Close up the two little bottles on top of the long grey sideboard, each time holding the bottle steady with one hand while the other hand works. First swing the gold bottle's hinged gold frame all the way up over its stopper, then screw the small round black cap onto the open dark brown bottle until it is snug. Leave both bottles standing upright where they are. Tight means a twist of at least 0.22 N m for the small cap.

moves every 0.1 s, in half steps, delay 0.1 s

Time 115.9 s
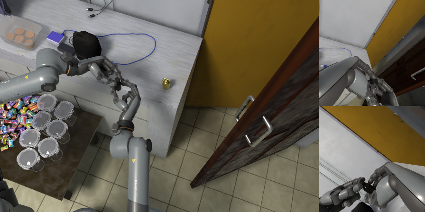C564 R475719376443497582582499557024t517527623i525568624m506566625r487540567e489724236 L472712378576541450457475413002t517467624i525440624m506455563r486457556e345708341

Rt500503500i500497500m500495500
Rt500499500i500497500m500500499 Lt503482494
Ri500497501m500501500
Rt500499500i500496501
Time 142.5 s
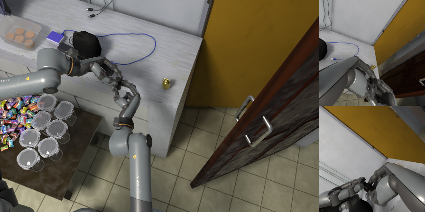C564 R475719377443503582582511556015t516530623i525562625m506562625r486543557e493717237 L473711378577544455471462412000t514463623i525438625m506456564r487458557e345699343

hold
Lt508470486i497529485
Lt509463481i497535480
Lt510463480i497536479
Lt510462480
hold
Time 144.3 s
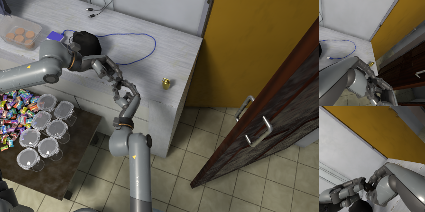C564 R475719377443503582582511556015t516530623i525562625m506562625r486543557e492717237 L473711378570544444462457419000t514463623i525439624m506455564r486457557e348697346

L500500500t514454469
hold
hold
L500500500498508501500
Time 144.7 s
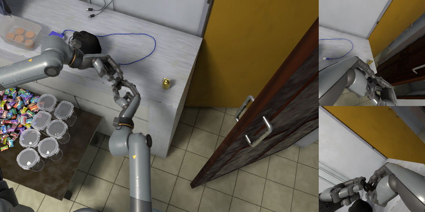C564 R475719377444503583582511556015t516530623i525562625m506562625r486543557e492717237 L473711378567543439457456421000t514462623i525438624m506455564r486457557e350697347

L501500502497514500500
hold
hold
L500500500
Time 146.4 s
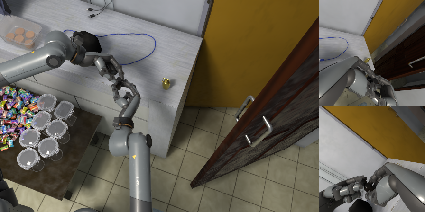C564 R475719377444503582582511556015t517530624i525561624m506561623r486543557e492717237 L473711378560541431448454428000t516463623i525438624m506455564r486457557e353698349

L496498495509478498500
L498498494506480498500e474492483
L500500497503488497500
L500500500
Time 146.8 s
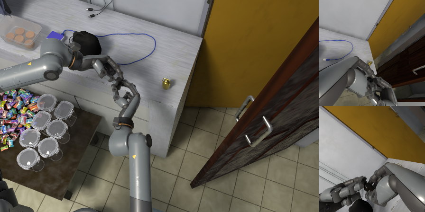C564 R475719377443503582582511556015t517530624i525561624m506562624r486543557e493717237 L473711378570543444460459418000t516462623i525437624m506455564r486457557e348697346

hold
hold
Rt507547473i498474487m500480490 Lt513457472i497544471
Rt505535485i498481492m500486494 Lt513463478i498540477
Rt501513497i500493498m500495498 Lt512469484i497534483m500500499
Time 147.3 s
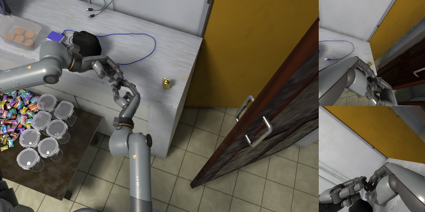C564 R475719377443503582582511556015t517530624i525562624m506562624r486543557e493717237 L473711378571543444460459418000t516462623i525437624m506455564r486457557e348697345

Rt500499500i500501500m500501500 Lt512472486i498531485
Ri500501500 Lt510474488i498529487
Rt499499499i500501500m500502500 Lt508476490i498527488
Rt499499499i500502500m500503500 Lt507477491i498526489
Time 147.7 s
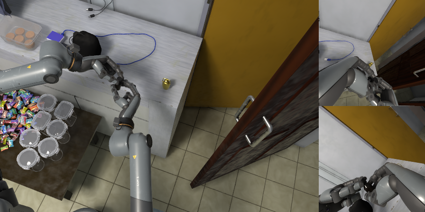C564 R475719377443503582582511556020t518527624i525564625m506563624r486543557e493717237 L473711378571543444460459418001t520463623i525436625m506455563r486457557e348697345

Rt499495499i500505499m500506500r500499501 Lt506478491i498525489m500500501
Rt500491500i501510500m500511501r500499505 Lt505478491i498524490
Rt500493500r500497507 Lt502478491
Rm500505500r500498507 Li498523491
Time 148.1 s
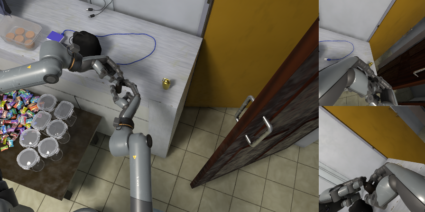C564 R475719377443503582582511556029t517523623i525568624m506569624r487542558e493717237 L473711378571543444460459418001t523464624i525437625m506455563r486457557e348697345

Rr500499505
Rt500501500r500500503
Rr500500502 Lt503479492i498522491
hold
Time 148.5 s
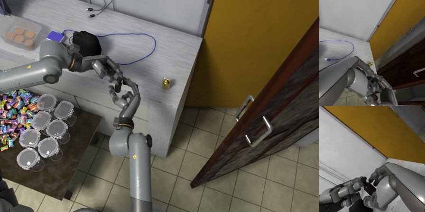C564 R475719377443503582582511556038t517519623i526574625m506574624r487540565e493717237 L473711378571543444460459418001t521464624i525437625m506455564r486457557e348697345

Lt503480492
hold
hold
R506500492t500494500i501506500m500506500
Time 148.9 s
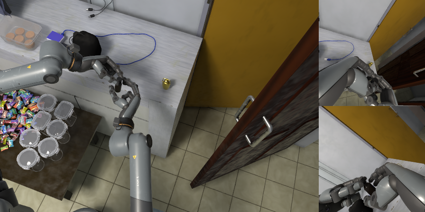C564 R475719377443503582582511556037t517520623i526574625m506574624r487540566e493717237 L473711378571543444460459418001t520464624i525437625m506455564r486457557e348697345

R513498481
R525496465499500498500
R534494451495500497500m500502500 L500500500501498502500
R542488442488500492500 L499504508503494500500
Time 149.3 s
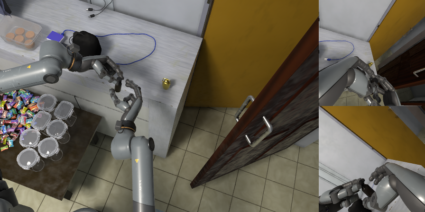C564 R477719373443504582582511556048t517515623i526579625m506579624r487540567e496717233 L473711378571543444460459418001t520464624i525437625m506455564r486457557e348697345

R544482438482498486500e564436446 L500508521504490499500t502480492
R542478436478498484500e564412446 L499518541506480498500
R541478440477500483500e554404450 L499528559509472498500
R531482454480500486500e535424464 L500532567510468496500
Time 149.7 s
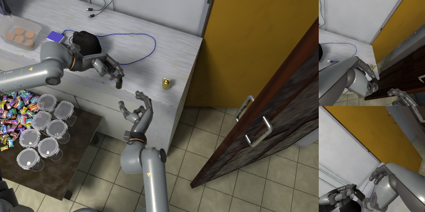C564 R488716358445521581583511554049t517514623i527580625m506580624r487540567e511702218 L473715385577545454470463412001t517464623i525437625m506455564r486457557e347696345

R520488472486498491500e518450479 L500532569510466496500
R509494486e508472493 L498534571510466496500
L500534569513466497500
L500536569513466497500
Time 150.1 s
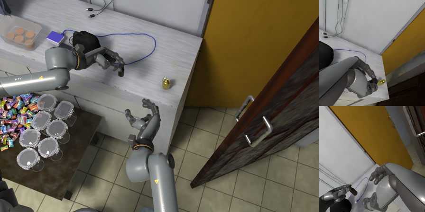C564 R492714352446530578584510554049t517514623i527580625m506580624r487540567e513695215 L474722401586546478491471405001t517463623i525437625m506455564r486457557e350699347

L499538565512466495500
R500498500 L498548552509470495500
L495560539507474496500
L495566531509476498500
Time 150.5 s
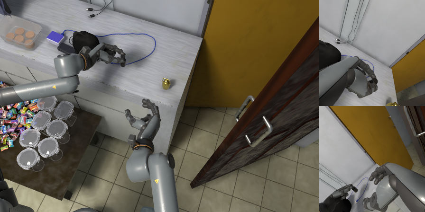C564 R492714352446530578584510554049t517514623i527580625m506580624r487540567e513695215 L474730414590544500511478403001t517463623i525437625m506455564r486457557e354710347

L494568527507478499500e530578476
L494566524506480498500e530568474
L494562521506482498500e532564472
L495548515506486498500e527550476
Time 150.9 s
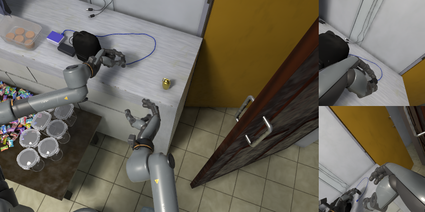C564 R492714352446530578584510554049t517514623i527580625m506580624r487540567e513695215 L472746422589542518528483405001t517464623i525437625m506455564r486457557e362731340

R500500500 L496530511504492499500e518532484
L498514504
L500504500500498500500
hold
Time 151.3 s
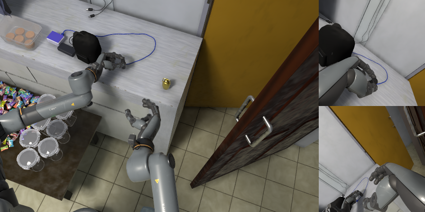C564 R492714352446530578584510554049t517514623i527580625m506580624r487540567e513695215 L472752424588541524532485407001t517464623i525437625m506455564r486457557e365735338

hold
hold
L500502500
L500508500497500500500
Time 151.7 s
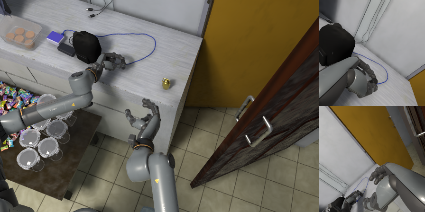C564 R492714352446530578583510554049t517514623i527580625m506580624r487540567e513695215 L472752424588542524533485407001t517464623i525437625m506455564r486457557e365735338

L500510500496500498500
L500510500496500498500
L500510500
L502510499497500500500
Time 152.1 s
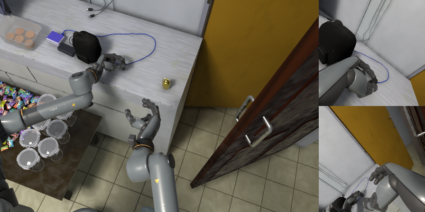C564 R492714352446530578583510554049t517514623i527580625m506580624r487540567e513695215 L472754424588541523533482407001t517464623i525437625m506455564r486457557e365736338

L502508499t506481493
L499504498
L499504498
L500504500
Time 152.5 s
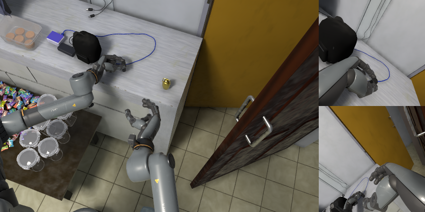C564 R492714352446530578583510554049t517514623i527580625m506580624r487540567e513695215 L472756424588542523533481408001t518464623i525437625m506455564r486457557e366736337

L500504500
L500504500
L497504500
L500500500
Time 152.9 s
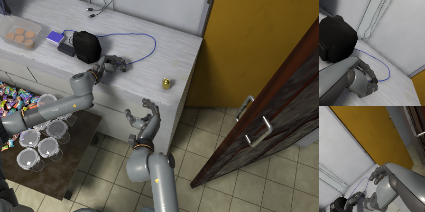C564 R492714352446530578584510554049t517514623i527580625m506580624r487540567e513695215 L472757424588542523533481407001t518464624i525437625m506455564r486457557e366737337

L500498500
hold
hold
hold
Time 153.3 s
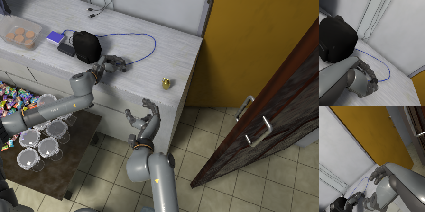C564 R492714352446530578584510554049t517514623i527580625m506580624r487540567e513695215 L472757424588542523533481408001t518464624i525437625m506455564r486457557e366737337

hold
L500500500
Lt502485495i498517494
Lt501495498i500506498
Lt500501500i500499500
L500502500t501501500
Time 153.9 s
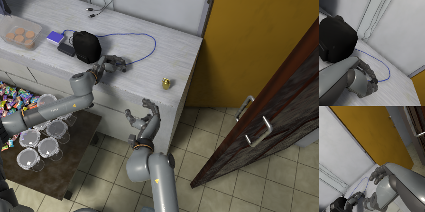C564 R492714352446530578584510554049t517514623i527580625m506580624r487540567e513695215 L472757424588542523533481408003t518465624i525437625m506455564r486457557e366737337

Lt501501500i500498500
Lt500502500i500498500
Lt500507500i501495500m500500502r500501502
Lt499510500i501493500m500501505r500501505
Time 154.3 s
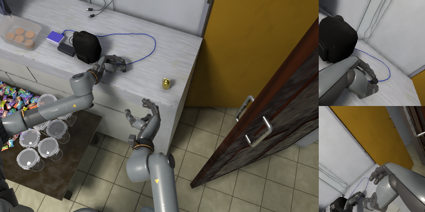C564 R492714352446530578584510554049t517514623i527580625m506580624r487540567e513695215 L472757424588542523533481408006t518467624i525434625m506455564r486457557e366737337

Li500495500m500502507r500502506
Li500499500m500501507r500502506
L499498498t499503500m500500506r500501505
L496494498t499503500i500501500r500500504
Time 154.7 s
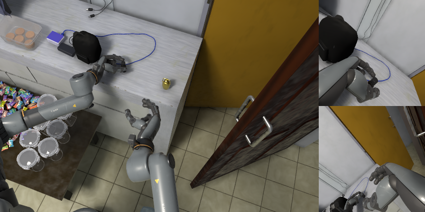C564 R492714352446530578583510554049t517514623i527580625m506580624r487540567e513695215 L472757424588542523533481408017t517476624i526429625m506457572r487460564e366737337

L492490497
L485482495t500501500i500499500m500500501
L478474493t500502500i500498500m500500501
L469460492t500506500i500494500
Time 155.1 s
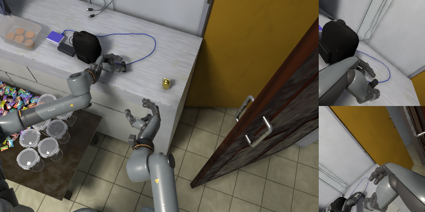C564 R492714352446530578583510554049t517514623i527580625m506580624r487540567e513695215 L469754423588542523533481408019t517478624i526429625m506456574r487459566e364736337

L465448491e456464501
L458436489t500504500e449454502
L454426487e448450498
L453424488e449450494
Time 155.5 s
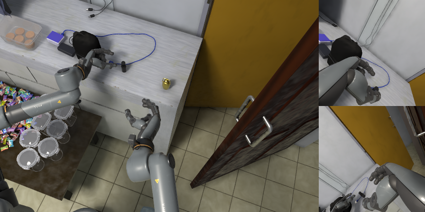C564 R492714352446530578583510554049t517514623i527580625m506580624r487540567e513695215 L461742421588542523533481408027t517484624i526424625m506456575r487459566e355728337

L457430487e455454491
L468448491
L482466495
L490484498
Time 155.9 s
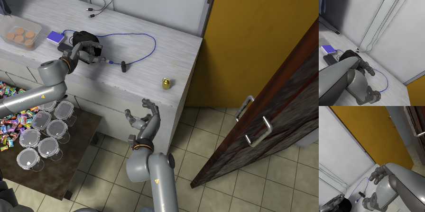C564 R492714352446530578583510554049t517514623i527580625m506580624r487540567e513695215 L453729419588542523533481408027t517484624i526424625m506456575r487459566e345719335

L497496500
hold
hold
hold
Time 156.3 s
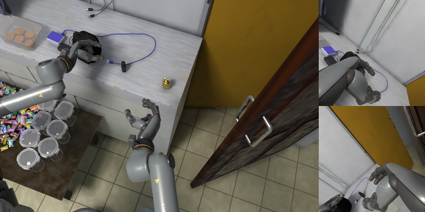C564 R492714352446530578584510554049t517514623i527580625m506580624r487540567e513695215 L452728419588542523533481408027t517484624i526424625m506456575r487459566e344718335

hold
hold
hold
hold
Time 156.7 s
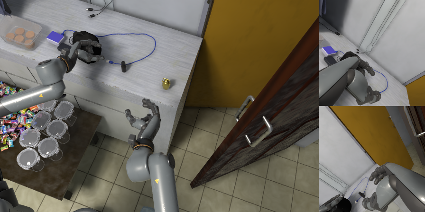C564 R492714352446530578584510554049t517514623i527580625m506580624r487540567e513695215 L452728419588542523533481408027t517484624i526424625m506456575r487459566e344718335

hold
hold
hold
hold
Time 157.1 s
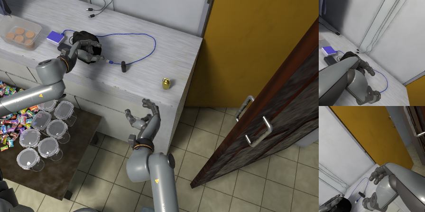C564 R492714352446530578584510554049t517514623i527580625m506580624r487540567e513695215 L452728419588542523533481408027t517484624i526424625m506456575r487459566e344718335

done
